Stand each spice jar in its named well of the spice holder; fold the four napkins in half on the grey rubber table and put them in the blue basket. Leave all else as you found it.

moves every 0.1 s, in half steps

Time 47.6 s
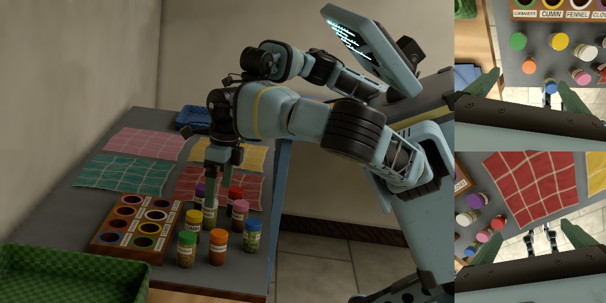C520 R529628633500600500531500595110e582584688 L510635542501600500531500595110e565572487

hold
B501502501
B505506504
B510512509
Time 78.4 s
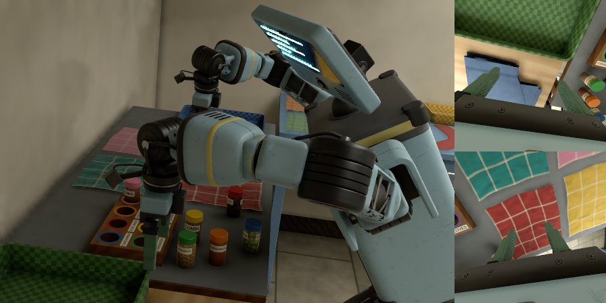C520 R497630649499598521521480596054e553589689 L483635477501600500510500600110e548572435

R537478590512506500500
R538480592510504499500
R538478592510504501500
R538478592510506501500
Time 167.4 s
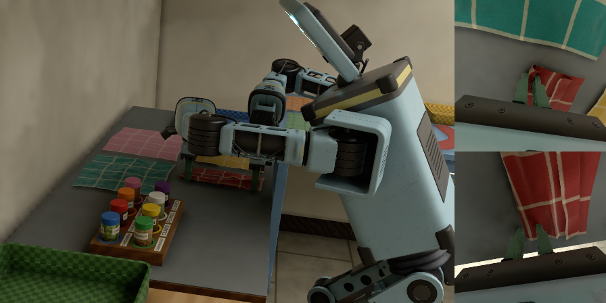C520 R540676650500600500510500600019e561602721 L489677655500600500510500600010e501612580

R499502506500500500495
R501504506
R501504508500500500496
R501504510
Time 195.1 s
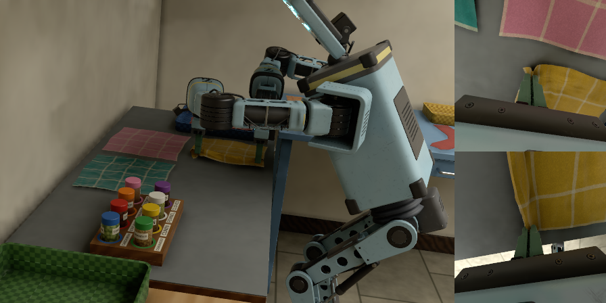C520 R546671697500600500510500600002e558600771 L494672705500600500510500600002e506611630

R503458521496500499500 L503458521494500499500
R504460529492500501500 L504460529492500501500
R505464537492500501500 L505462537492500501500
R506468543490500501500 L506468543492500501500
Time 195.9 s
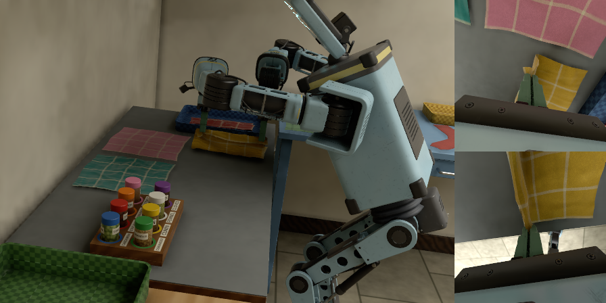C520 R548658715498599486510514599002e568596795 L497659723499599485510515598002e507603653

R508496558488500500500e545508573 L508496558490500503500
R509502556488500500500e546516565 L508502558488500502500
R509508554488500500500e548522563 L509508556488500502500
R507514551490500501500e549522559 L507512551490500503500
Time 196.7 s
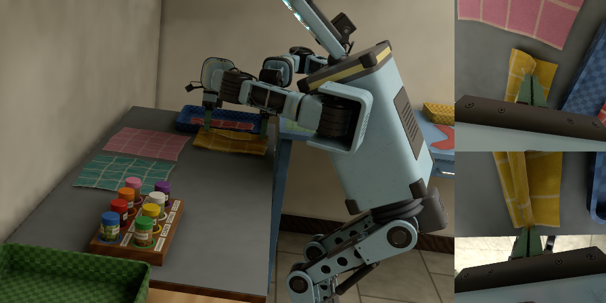C520 R551665736498596471509529595002e587605819 L500666744497596471509529595002e519607685

R504534517 L502534518496500501500
R501530510498500502500 L501532510
R501526506 L501526506
R500520502 L500520502
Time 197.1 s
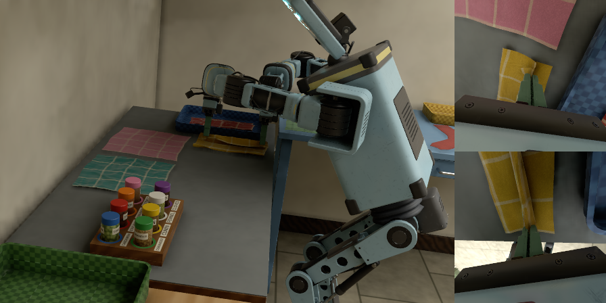C520 R552671738497595469509531595002e590610822 L500672746497595469509531595002e523611690

R500514500 L500512500
L500506500
L500502500
hold
hold
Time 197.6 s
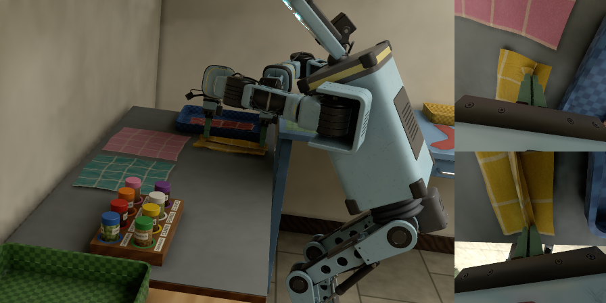C520 R552672738497595469509531595002e590611822 L500674746497595469509531595002e523612690

R501502508512500498510 L499502506510500497510
R500502514523500497519 L500502512523500497519
R500502514527500497500e469468474 L500502514529500498500
R502502514529500498512 L502502514529500498511
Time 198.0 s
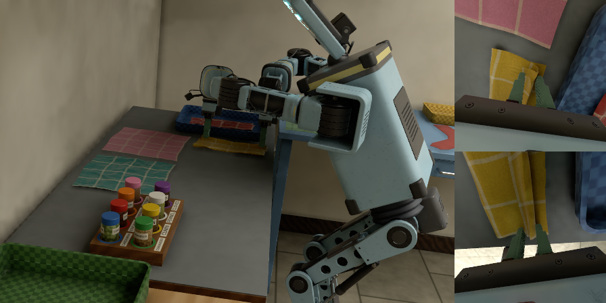C520 R552673740498598482509518598021e586607818 L500674748498598482509518598021e519611684

R502502516529500498500 L504502517529500496500
R502502514527500497500 L502500514527502495500
R501500508516500498500 L501500508516500498500
hold
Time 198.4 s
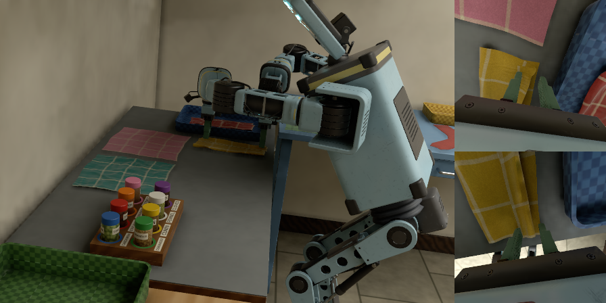C520 R552673743500600500510500600032e580603813 L501674751500600500509500600032e514613676

hold
hold
hold
hold
R500494500 L500494500
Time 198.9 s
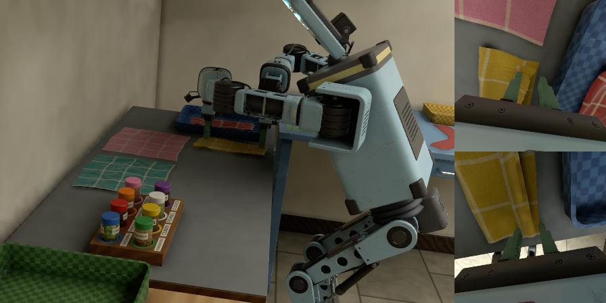C520 R552673743500600500510500600032e580603813 L501674751500600500509500600032e514613676

R500486500 L498486500
R497476492 L497476492
R497470479 L497470477
R493480461 L495480459
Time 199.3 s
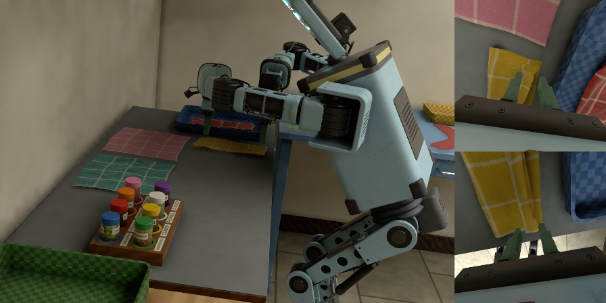C520 R551668740500600500510500600032e579600812 L500669748500600500510500600032e513610673

R491496446500500500497 L493496445
R488504438 L492506436
R488506440e458498448 L492506438e482494441
R491504448 L493504449
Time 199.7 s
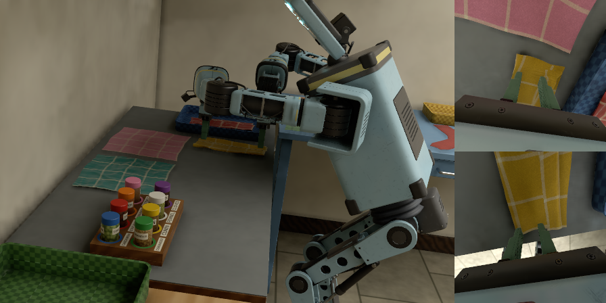C520 R549669727500600500510500600029e571600801 L498670735500600500509500600032e508609660

R493502461 L495502459
R495502473 L497504473
R496502485 L498504486
R499502494 L499502494
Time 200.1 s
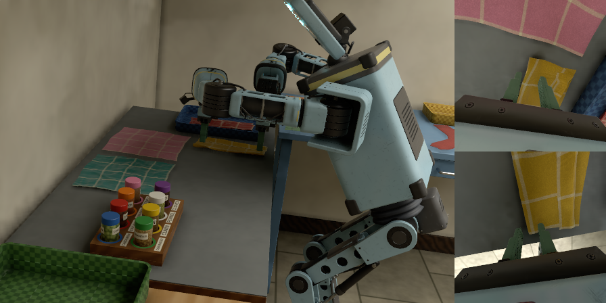C520 R548669722500600500510500600029e568601796 L498670730500600500509500600032e507609654

hold
R500500500
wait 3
R501514508500500500505 L501512506500500500503
R502526514 L502526512
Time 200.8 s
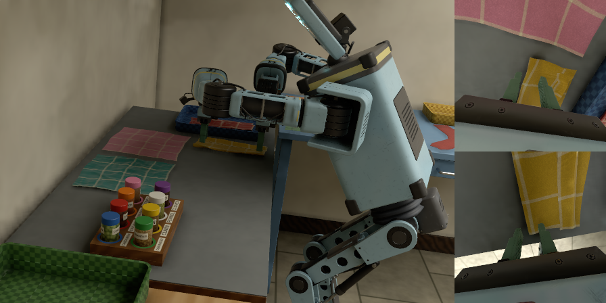C520 R548669722500600500510500600030e568601796 L498670730500600500509500600033e507610654

R502530514 L502530514
R501526508 L499524510
R502518502 L500520502
R500512500 L500514500
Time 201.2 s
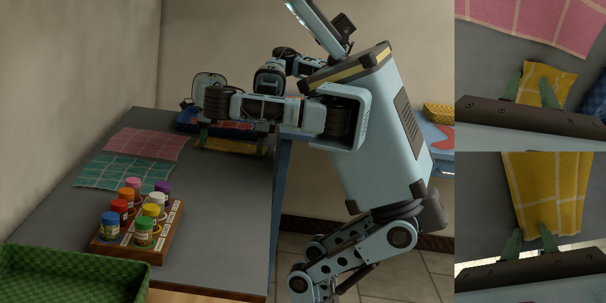C520 R548675725500600500510500600034e568604797 L498676732500600500509500600036e507613656

R500508500 L502512502
R500504500 L500504502500500500497
L500504500
hold
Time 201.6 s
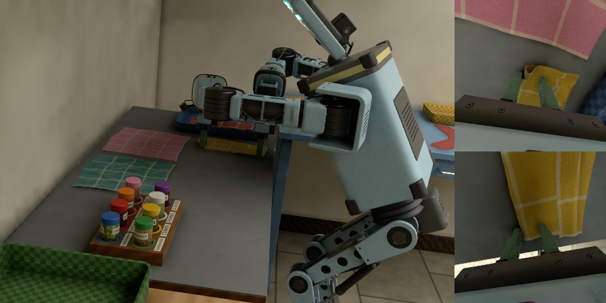C520 R548676724500600500510500600034e568605797 L498677732500600500509500600032e508613657

hold
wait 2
R498504498500500500495 L499504496500500500495
R499504494 L499504492
R499504492500500500495 L499504490498500500495
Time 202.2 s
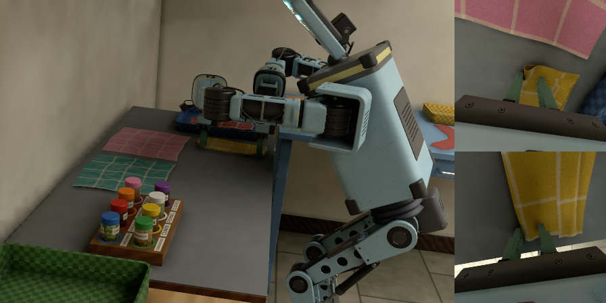C520 R548676724500600500510500600029e568605797 L498677732500600501509499600027e507613656

R499504490 L498504488
R499504490498500500495 L498504488498500500495
R499504490 L498504488
R497504490498500500495 L497504490498500500495
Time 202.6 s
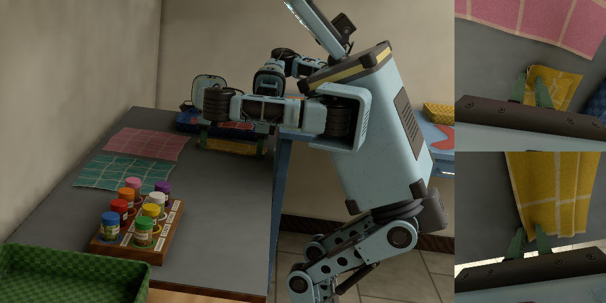C520 R548676723500600500510500600020e567605795 L498677730500600500510500600018e507613654

R498504488 L497504490
R499504490500500500495 L499504490500500500496
L499504492
R501504496498500500497 L499504494498500500497
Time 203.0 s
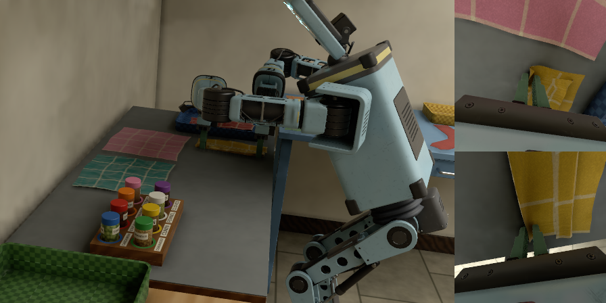C520 R548676721500600501510499600011e566605794 L498677729500600501510499600009e507613653

hold
R500504498498500500497 L498504498498500500497
hold
hold
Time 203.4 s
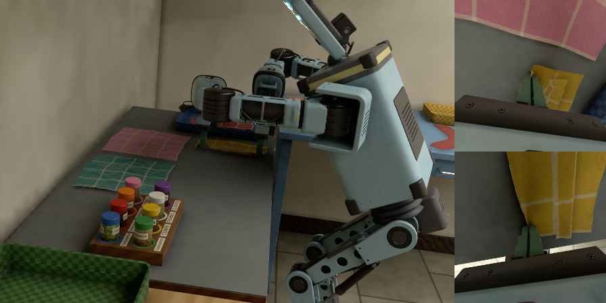C520 R548676721500600500510500600002e566605794 L498677729500600500510500600002e507613653

R500498500 L498500498
R500492500500500500497 L498494498
R500480502 L498482500500500500505
R501470504 L499468504
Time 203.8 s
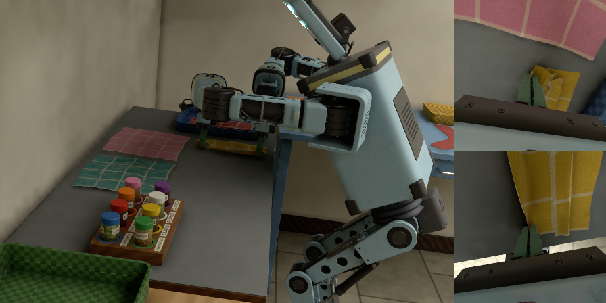C520 R548673721500600500510500600002e566604794 L498675729500600500510500600002e507612653

R502458512500500500505 L503456510
R501450520e514464516 L502450516
R501450524 L503448523
R502452531 L505450525
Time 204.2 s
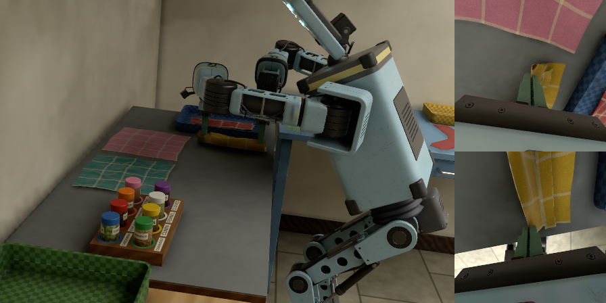C520 R548663725500600500510500600002e569598798 L498664732500600500510500600002e507607656

R504454533 L503452527
R502454533 L502452529
R502454533 L503452527
R502452533 L505452527
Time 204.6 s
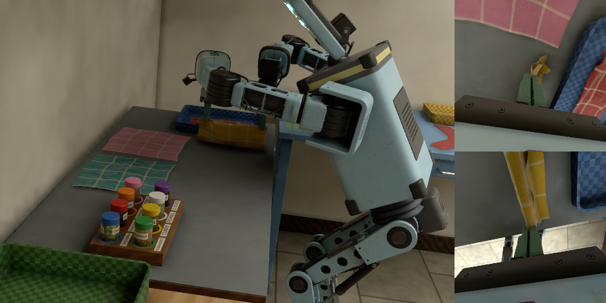C520 R549653733500600500510500600002e575593804 L499653738500600500510500600002e509602662

R502450529 L505450525
R501450522 L503448521
R502446518e519468509 L502446514
R500446512e517468506 L501448510
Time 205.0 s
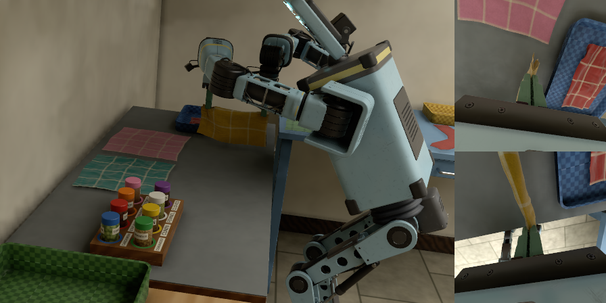C520 R549643737500600500510500600002e580587808 L499643742500600500510500600002e512597667

R501448510e515474506 L501450508
R501454508e512480504 L501454508
R499460506e510480501 L499460506
R499470504 L501472504
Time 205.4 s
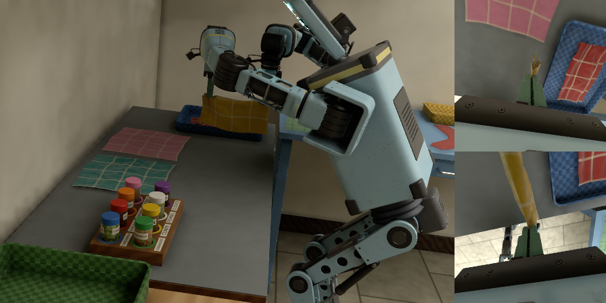C520 R550632739500600500510500600002e582582809 L499633744500600500510500599002e514592670

R500480502 L500482502
R500488502 L500488502
L500494502
hold
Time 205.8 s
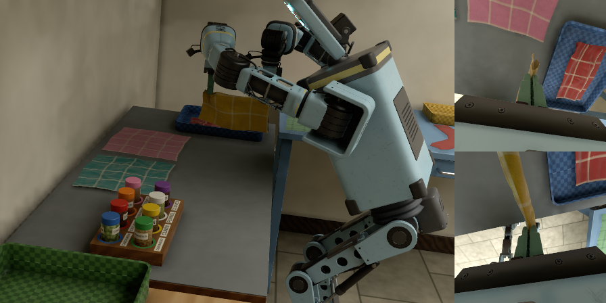C520 R550629740500600500510500600002e583581808 L499630744500600500510500599002e514590671

hold
hold
hold
hold
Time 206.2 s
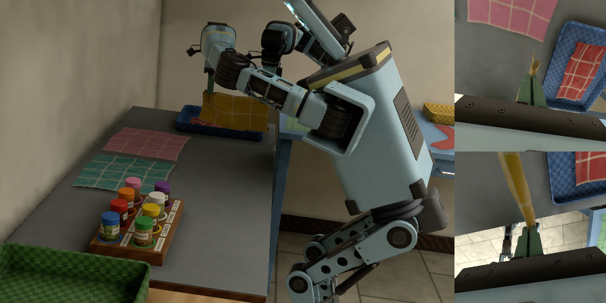C520 R550629739500600500510500600002e583581808 L499630744500600500510500599002e514590671

hold
hold
hold
hold
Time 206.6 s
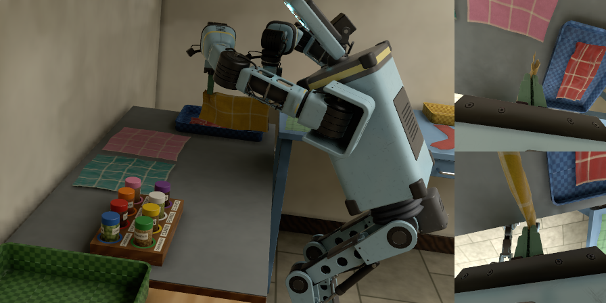C520 R550629739500600500510500600002e583581808 L500630744500600500510500599002e514590671

hold
hold
hold
hold
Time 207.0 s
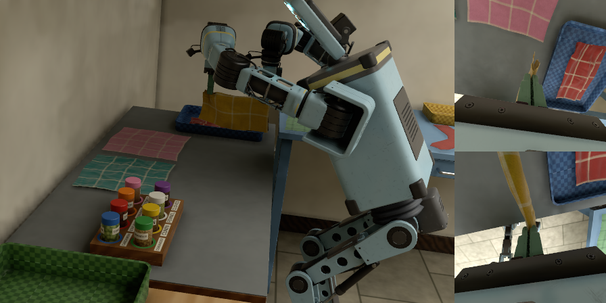C520 R550629739500600500510500600002e583581808 L499630744500600500510500599002e514590671

hold
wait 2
B501499499
B507496495
B517490486
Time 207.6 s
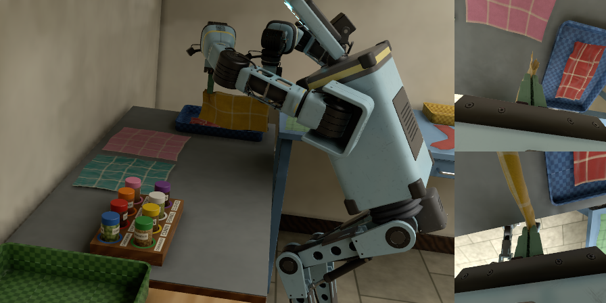C520 R549629741500600501511499599002e583581810 L499630747500600501511499599002e514590672

B530483476
L495504507498500500500 B540476468
B547471462
B551468458
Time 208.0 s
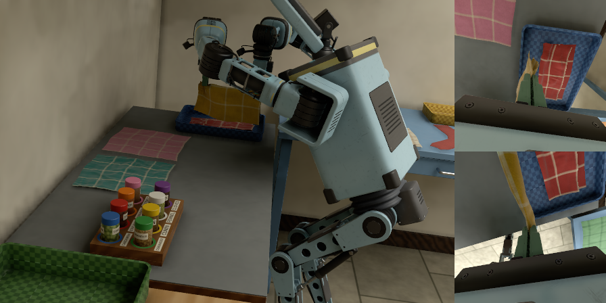C520 R543629767500600500521500598002e583581829 L493631778500600500521500598002e502590698

B551469459
B548470461
B541475466
B533480473
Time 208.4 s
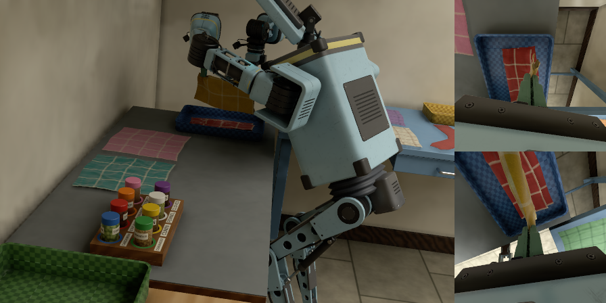C520 R539630797500600500532500595002e587581854 L491631813500600499532501595002e491590734

B521487482
B509494492
hold
hold
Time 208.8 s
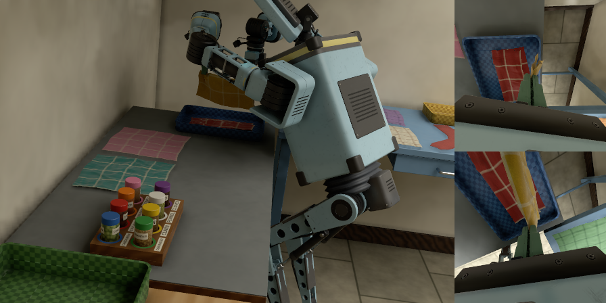C520 R539629802500600500534500594002e588581861 L492630819500600500534500594002e489590744

hold
hold
L500502502
hold
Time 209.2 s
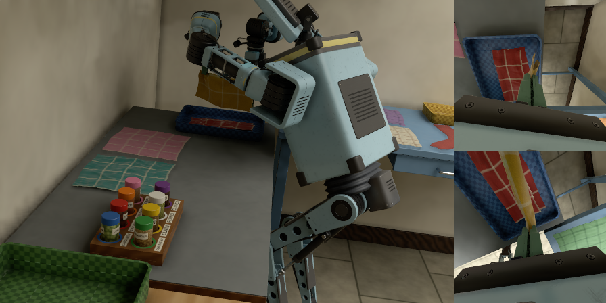C520 R539629802500600500534500594002e588581860 L492631819500600500534500594002e489590743

hold
hold
hold
hold
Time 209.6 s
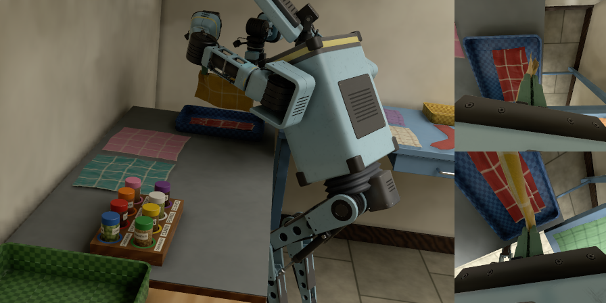C520 R539629802500600500534500594002e588581861 L492631819500600500534500594002e489590744

R501500504500498500500 L500500500500498500500
R501502508500496500500 L500502502500496500500
R504502517500492500500 L501502504500494500500
R505504525500490500500 L501504506500490500500
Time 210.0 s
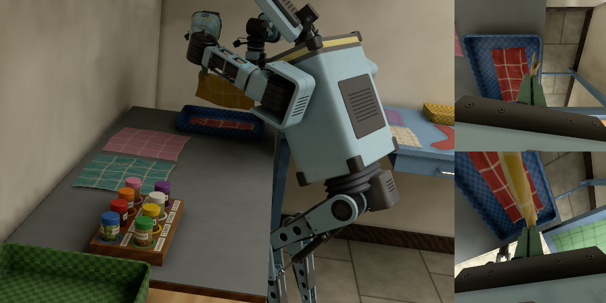C520 R540630804500600500529500596002e590582862 L492631819500600500530500595002e489590744

R506504531500488500500 L501504508500486500500
R505506535500486500500 L501506508500484500500
R505506535500484500500 L501506508502484500500
R507506535500484500500 L501506508502484500500
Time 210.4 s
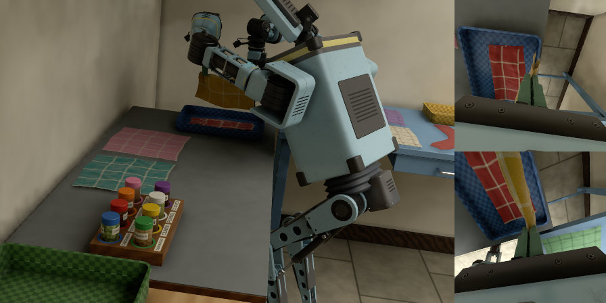C520 R541631811500600500521500598002e594585865 L492632821500600500520500598002e490591745

R506506533500484500500 L501508508500484500500
R506508531500484500500 L501510506500486500500
R503520521500490500500 L501520504500490500500
R503532508500496500500e507514507 L500530502
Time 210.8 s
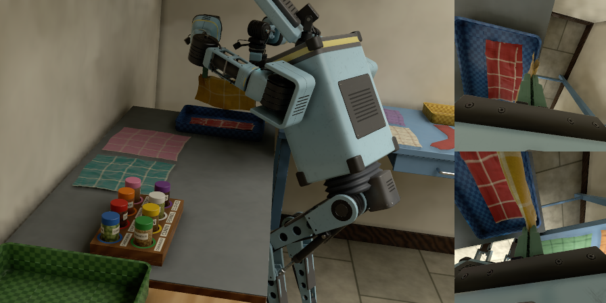C520 R542634817500600500510500599002e598589869 L492636822500600500510500599002e490592746

R502540502e505514507 L500538500
R500540498 L500542498
R499540494502500500500 L499540494504500501500
R500538488504500501500 L498538488506500501500
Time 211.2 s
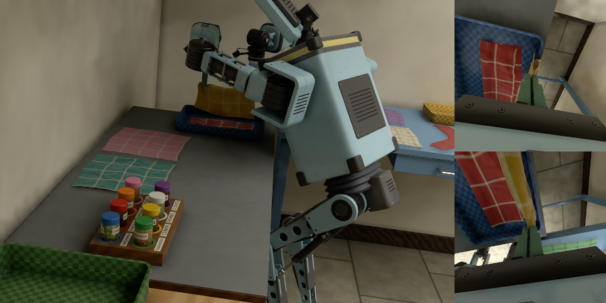C520 R542643817500600501510499600002e598592869 L492644821500600502510498599002e488596745

R498536482508500499500 L496536481506500499500
R499534480508500499500 L499534480508500497500
R499532478508500499500 L499532478510500497500
R497530475510500499500 L497530475510500499500
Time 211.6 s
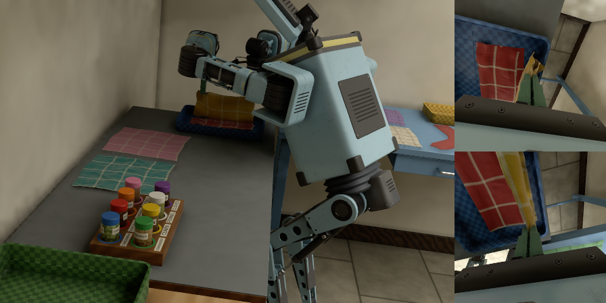C520 R542650812501600507510493599002e592594867 L492651817501600508510492599002e482601737

R497528473512498500500 L497528473510500499500
R498528471512498498500e459494474 L497526473512500498500
R498526471512500498500 L498526471512500498500
R498524471512500500500 L498526471512500498500
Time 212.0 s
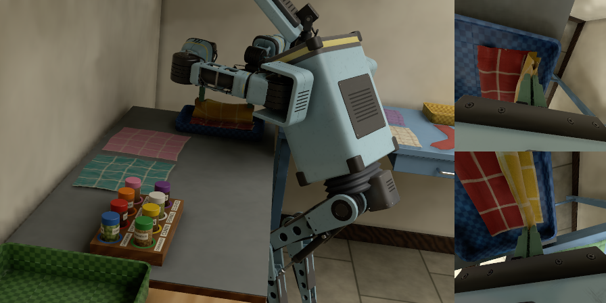C520 R541656806502599517509483598002e583594861 L491657811502599517510483598002e477605728

R498526471512500500500 L497526473512500498500
R498526471512500500500 L497526473512500500500
R497526473512500500500 L496526471510500499500
R497526473510500499500 L496526471510500497500
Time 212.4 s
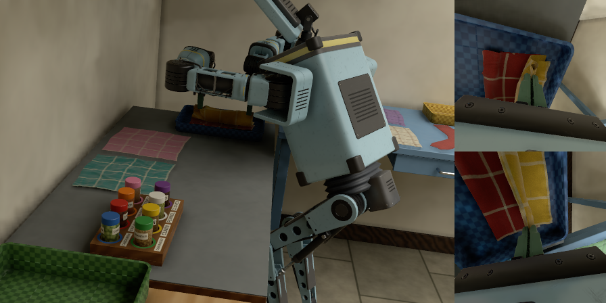C520 R541661800502597525509475596002e574595854 L491662805502597524509476597002e473610717

R497528473510500499500 L497528473512500498500
R497528473510500497500 L497528475512500500500
R497526475510500499500 L497526475510500499500
R499524478510500499500 L499524478508500499500
